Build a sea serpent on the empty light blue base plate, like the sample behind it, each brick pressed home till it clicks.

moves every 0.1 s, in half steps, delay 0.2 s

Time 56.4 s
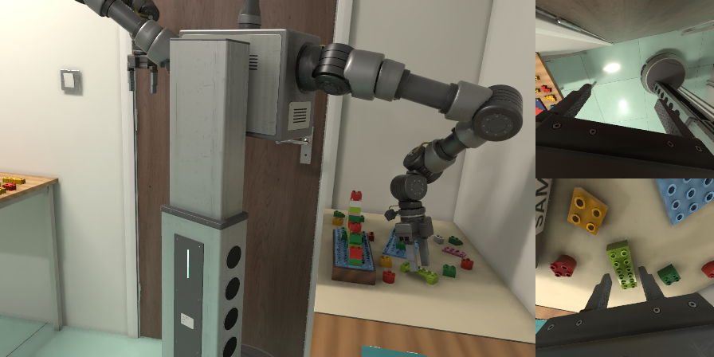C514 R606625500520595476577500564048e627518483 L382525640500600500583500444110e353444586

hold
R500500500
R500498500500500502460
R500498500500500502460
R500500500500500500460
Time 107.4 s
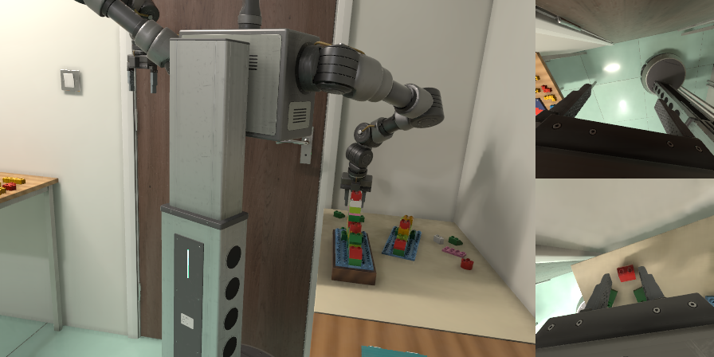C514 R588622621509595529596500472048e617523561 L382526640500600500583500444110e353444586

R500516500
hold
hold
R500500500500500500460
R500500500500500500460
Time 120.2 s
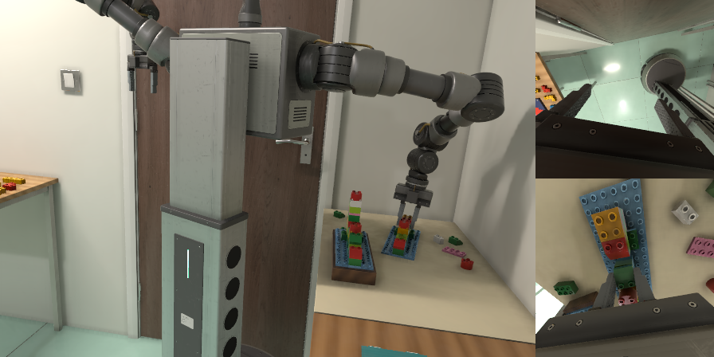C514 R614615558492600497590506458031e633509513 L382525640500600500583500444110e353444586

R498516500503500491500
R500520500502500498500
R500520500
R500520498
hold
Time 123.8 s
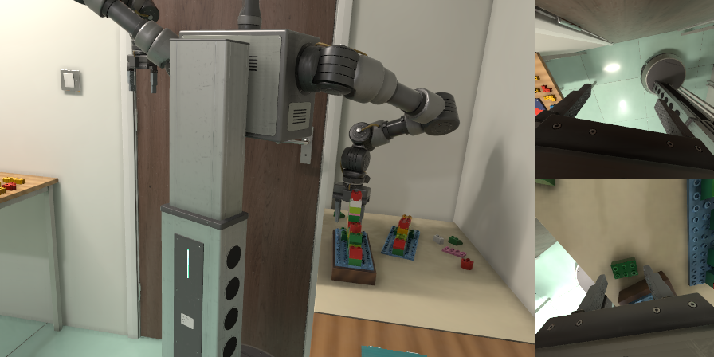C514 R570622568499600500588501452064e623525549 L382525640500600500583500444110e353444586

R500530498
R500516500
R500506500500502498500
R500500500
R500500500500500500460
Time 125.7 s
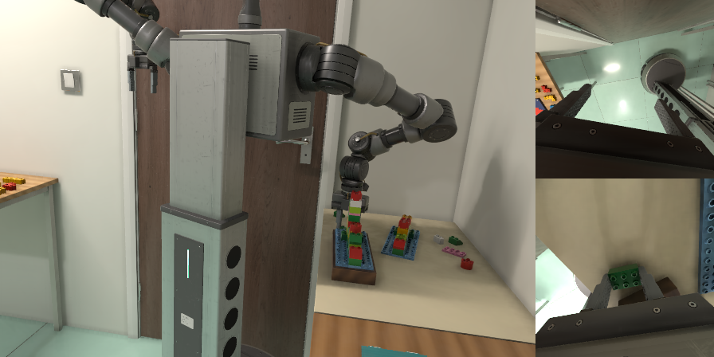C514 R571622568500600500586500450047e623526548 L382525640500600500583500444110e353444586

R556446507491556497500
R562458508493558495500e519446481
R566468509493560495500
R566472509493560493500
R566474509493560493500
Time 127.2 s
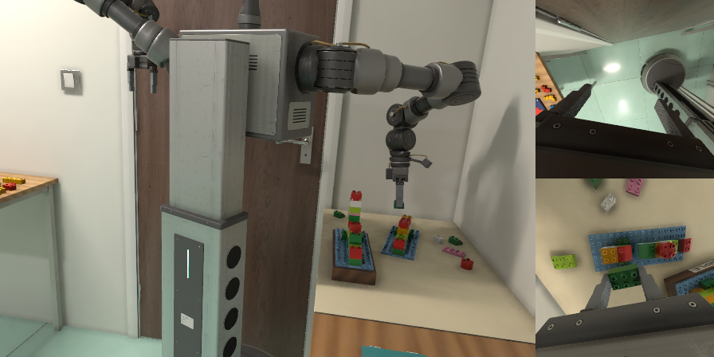C514 R617603575506598482463486408047e630502540 L382525640500600500583500444110e353444586

hold
hold
hold
hold
R500508500
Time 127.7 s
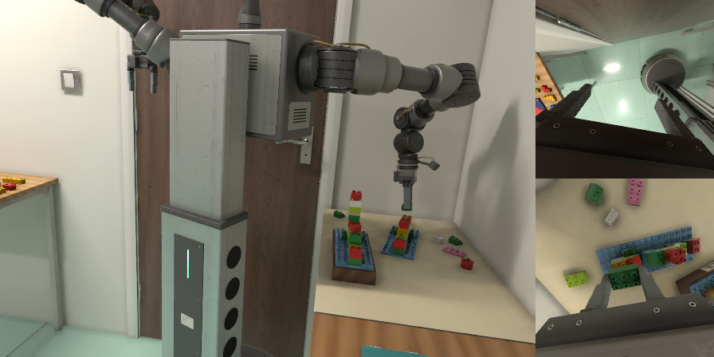C514 R621604575507598481457486411047e630503540 L382525640500600500583500444110e353444586

R502518500500500498500
R502524500
R500522500
R500516500
R500510498
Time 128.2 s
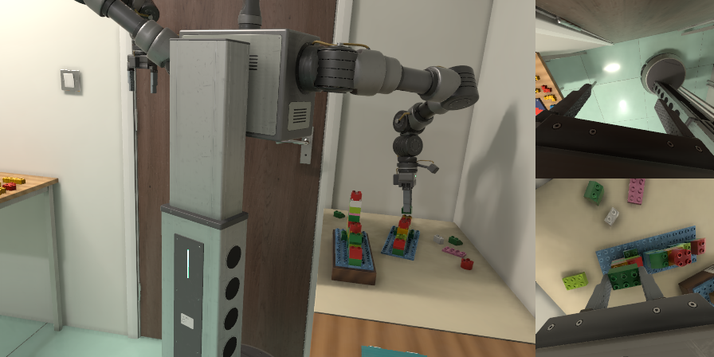C514 R622608575508598481457486411047e629505541 L382525640500600500583500444110e353444586

hold
R501502494
R503500493
R503500491502500502500
R503502493511500504500
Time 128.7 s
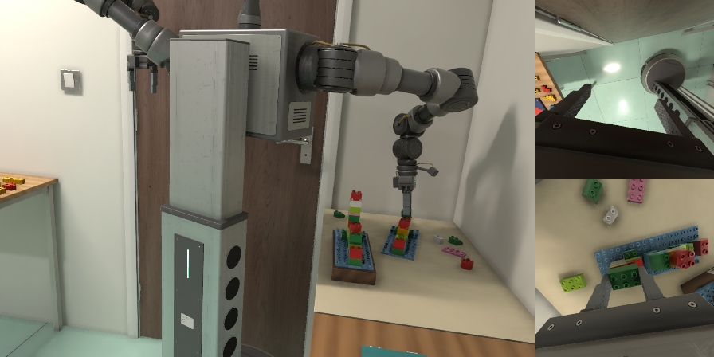C514 R622610575508598481457486411047e629506541 L382525640500600500583500444110e353444586

R501502496519500507500
R501504494526500508500
R501506494526500508500
R501512496517500507500
R502518500509500505500
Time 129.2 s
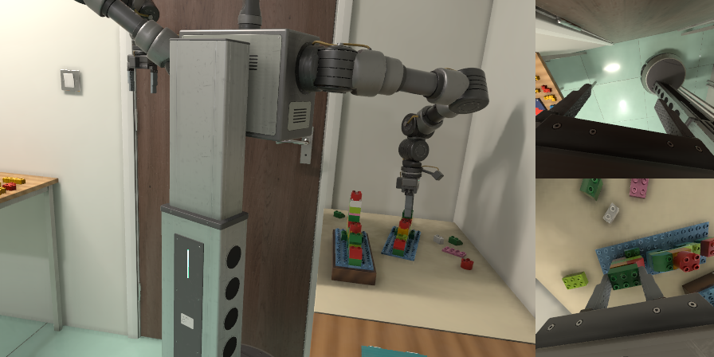C514 R622610573502600496457498410047e632506527 L382525640500600500583500444110e353444586

R500524500
R500526500
R500524500
hold
hold
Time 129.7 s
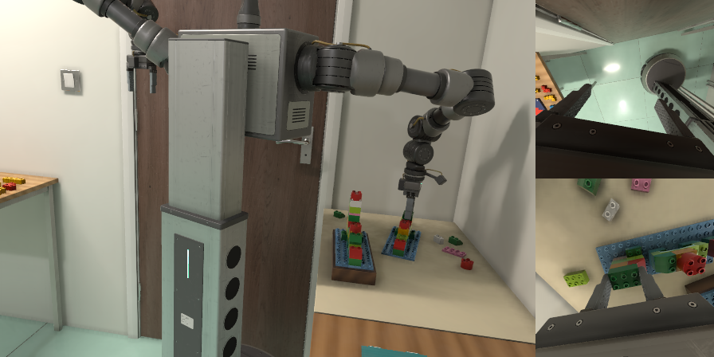C514 R622611573501600500457500410047e633507524 L381526640500600500583500444110e353444586

R500512500
R500504498500498500511
R500502498
hold
R500502500500500500500
R500496500
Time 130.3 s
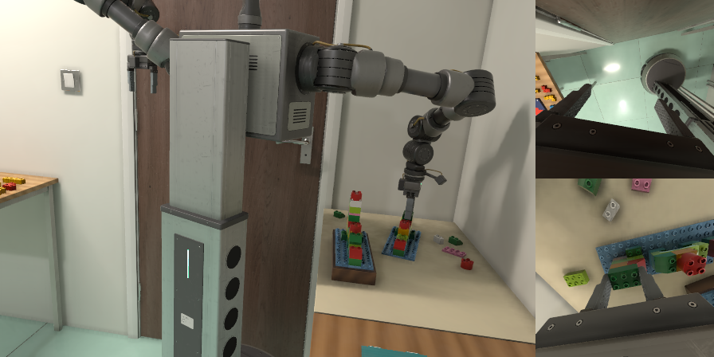C514 R622611573501600500458500409056e633507524 L382526640500600500583500444110e353444586

R500476500
R503456495500502500490e504466487
R522454476500508500500
R541468451500516500500
R558498432500524500500
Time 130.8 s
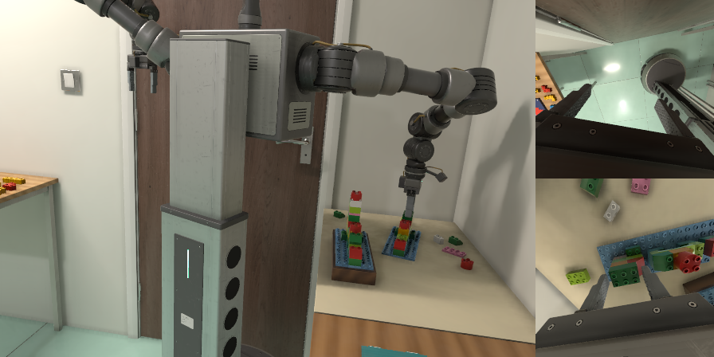C514 R624605572501600500456501410052e633503521 L382525640500600500583500444110e353444586

R563520427500526502500
R565538425500528502500
R563542427500528500500
R561542427500526498500
R557540430500524500500
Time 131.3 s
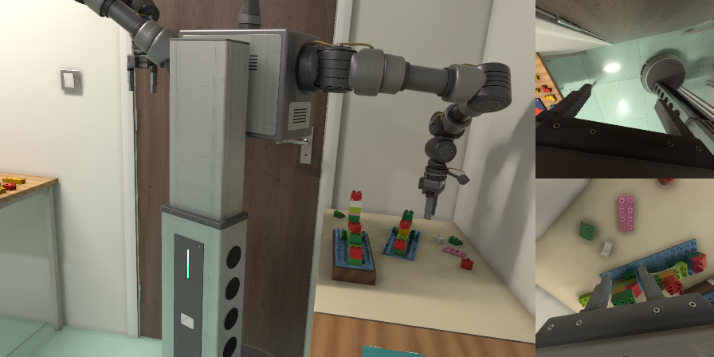C514 R638610555500600500438500422048e633505505 L382525640500600500583500444110e353444586

R551536439500518500500
R539528455500510500500
R522516476e499502496
R509506490e500498498
Re500496500
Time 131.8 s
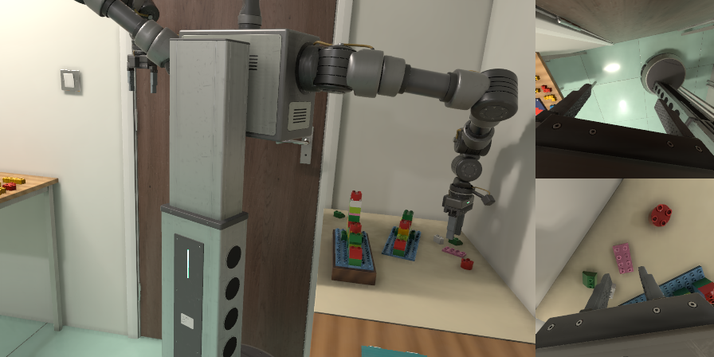C514 R649617542500600500428500430048e632508498 L382525640500600500583500444110e353444586

hold
hold
R500516502500502500500
R500532502
R500544500
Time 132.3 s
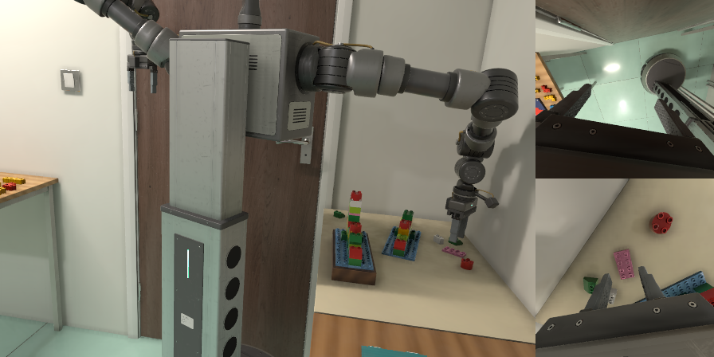C514 R649617542500600500428500430048e632508499 L382525640500600500583500444110e353444586

R502544498
R502538498
R500528500
R500516500
hold
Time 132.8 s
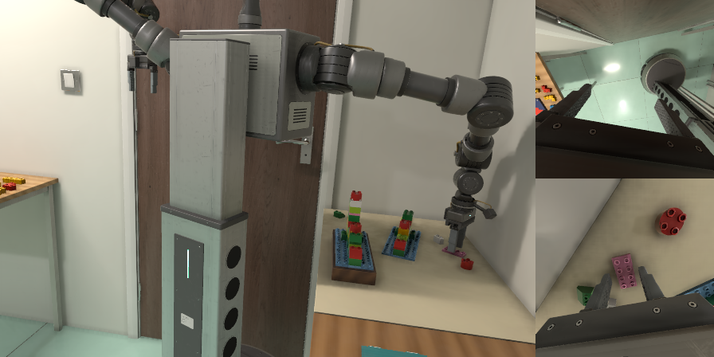C514 R650627542500600500428500431048e632513503 L382525640500600500583500444110e353444586

hold
R500500500500500498460
R500500500500500498460
R500500500500500500460
R500500500500500500460
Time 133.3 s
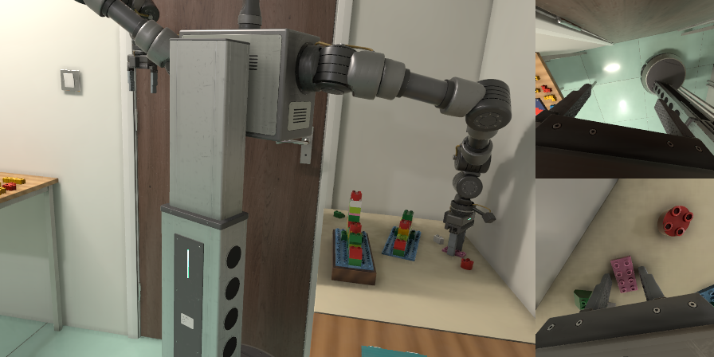C514 R650629542501600500428500431047e632514503 L382525640500600500583500444110e353444586

hold
hold
hold
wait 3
R498472500500498500500
R496444501500492500500
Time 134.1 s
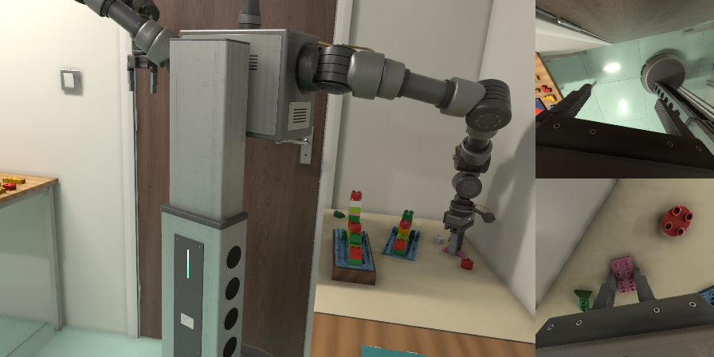C514 R650629542501600500428501431031e632514503 L382525640500600500583500444110e353444586

R485428505502474498500
R469430507501454496500e499460468
R457438509501442494500e500460476
R451446512499440494500e499468480
R449454512499440494500
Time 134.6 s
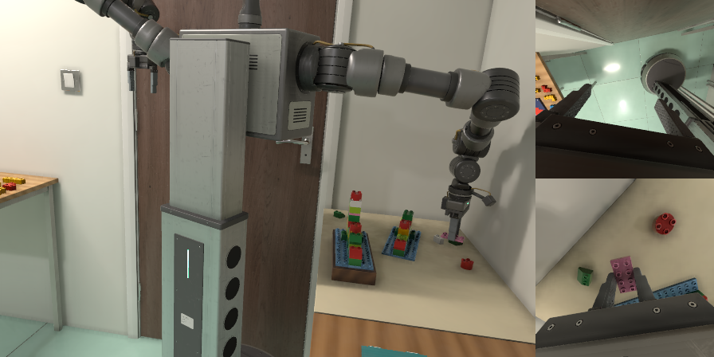C514 R645614543503600502448503415031e632505496 L382525640500600500583500444110e353444586

R450456514499440494500
R447464513499440492500
R448464515497440492500
R448466517497440492500
R448466519497440492500
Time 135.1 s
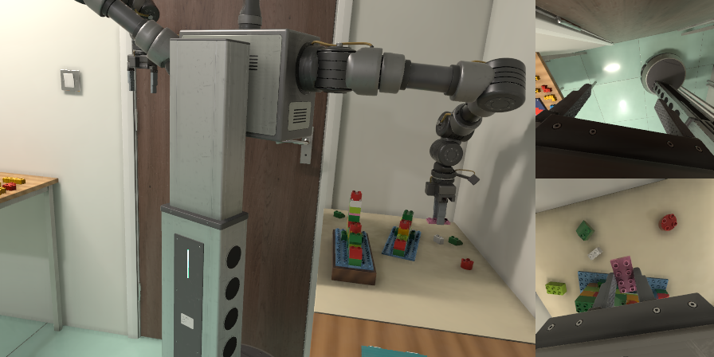C514 R632604546509600503496504400031e632501493 L382525640500600500583500444110e353444586

R447470521495440493500
R450472526495440493500e510484539
R455482536494440491500e509486557
R463492549494440491500
R479504558492442491500
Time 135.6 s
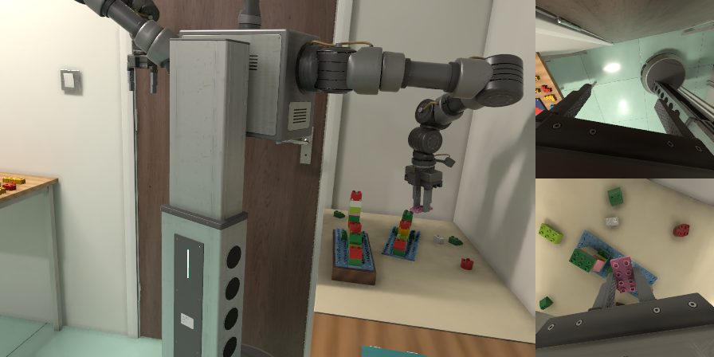C514 R620596552514599505546499411031e633498500 L382525640500600500583500444110e353444586

R498512565492442491500
R515516570492442491500
R522516571492442491500
R523516565493454493500
R521514555495468495500e496498553
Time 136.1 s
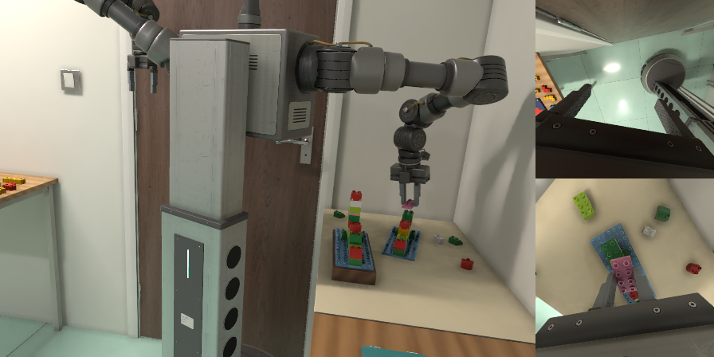C514 R620599569518598507584488448031e634499518 L382525640500600500583500444110e353444586

R514508534497484496500e499498533
R507502515e498498514
hold
hold
hold
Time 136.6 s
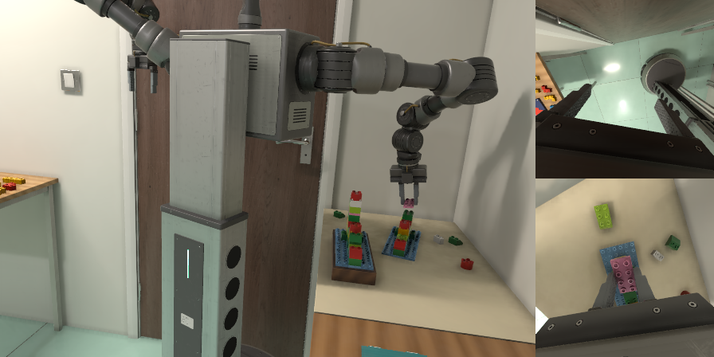C514 R622601575520598507589485457031e633499526 L382525640500600500583500444110e353444586

hold
R500508500
R500516500
R500522500
R500522500
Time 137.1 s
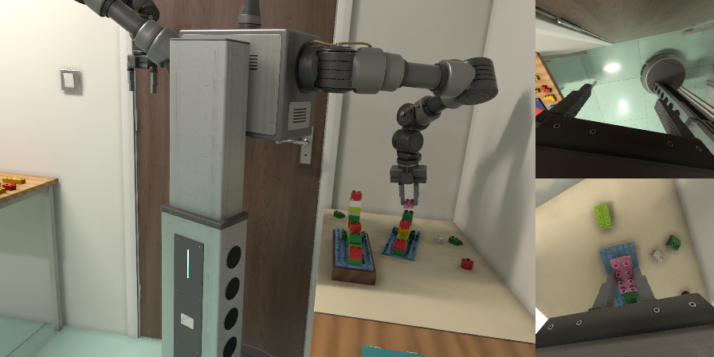C514 R622602575520598507589485457031e633500526 L382526640500600500583500444110e353444586

R500516500
R500510500
R500504500
R504502501
R507500503500500502500
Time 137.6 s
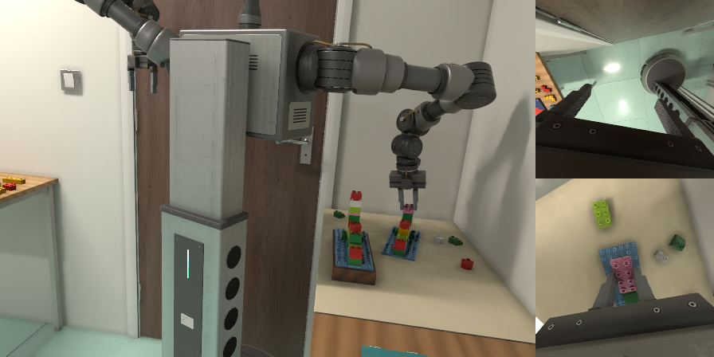C514 R622606575520598507589485457031e633502526 L382525640500600500583500444110e353444586

R509502503499500504500
R507502503496500513500
R504504501493500519500
R504506501492500524500
R502508502494500523500
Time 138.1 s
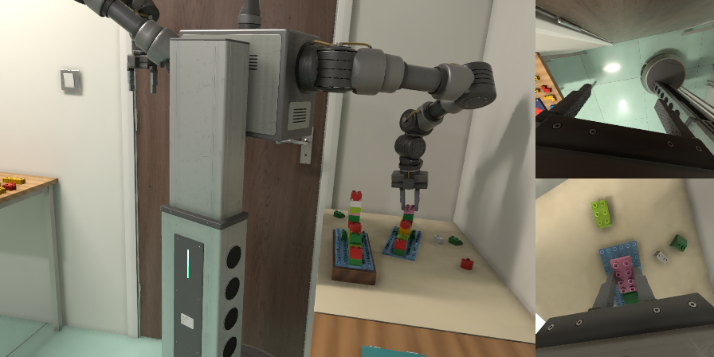C514 R624606576512599504590491457031e633502526 L382525640500600500583500444110e353444586

R502512502495500517500
R502518500497500509500
R502522500
R502526500
R502524500
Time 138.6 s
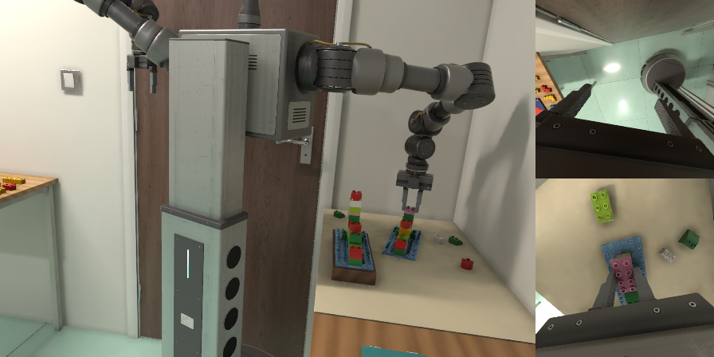C514 R624608576500600500590500457031e633503527 L382526640500600500583500444110e353444586

hold
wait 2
R502512500
R502504500500500500510
R500502500
hold
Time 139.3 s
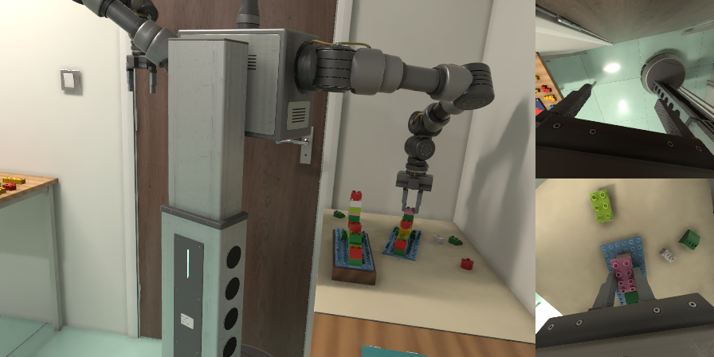C514 R624608576501600500590500457031e633503527 L382526640500600500583500444110e353444586

hold
R498492498
R500470500
R503446508500500500506
R512438539e500460522
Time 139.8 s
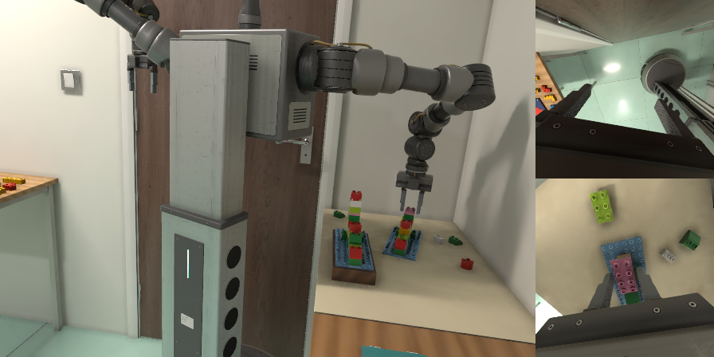C514 R624606576501600500590500457041e633502526 L382525640500600500583500444110e353444586

R521448569e491466556
R528484595500502500500e484488586
R528524599
R526564587500502500500
R523584569500502500500
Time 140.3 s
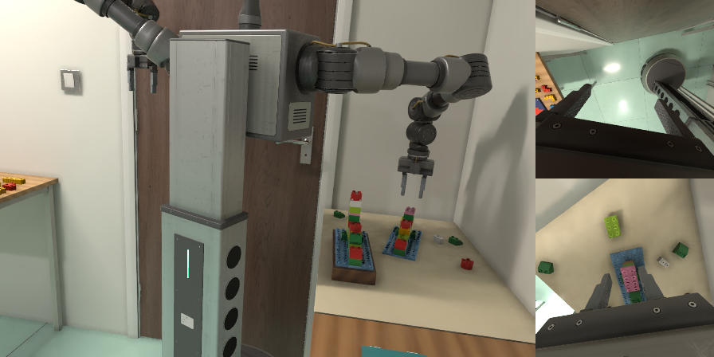C514 R628599592500600501590500456047e630498539 L382525640500600500583500444110e353444586

R516586548
R511572533
R505542515
hold
R500502500
